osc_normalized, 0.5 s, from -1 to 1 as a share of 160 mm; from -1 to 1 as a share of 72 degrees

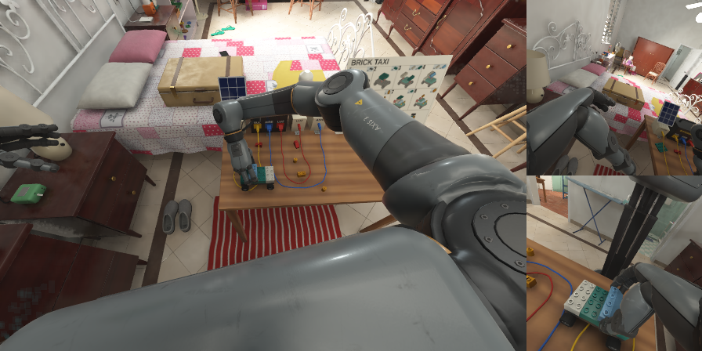R 460 -55 73, -4 -27 -96, -99 16 -1, 57, tips 17 10 123, 27 83 124, 6 83 123, -14 43 56. L 463 390 325, 25 -77 -59, -95 -31 1, 96, tips 17 13 122, 29 -106 123, 6 -107 125, -18 -107 121. Camera 110 -14 640, 49 -11 -86, -22 -97 0

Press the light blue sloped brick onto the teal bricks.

[0.000, 0.002, -0.007, -0.005, 0.000, 0.001, 0.12, 0.000, 0.000, 0.000, 0.000, 0.000, 0.000, 0.000, 0.000, 0.000, 0.000, 0.000, 0.000, 0.000, 0.000, 0.000, 0.000, 0.000, 0.000, -1.00, 0.000, 0.000, 0.000, 0.000, 0.000, 0.000, 0.000, 0.000, 0.000, 0.000, 0.000, 0.000]
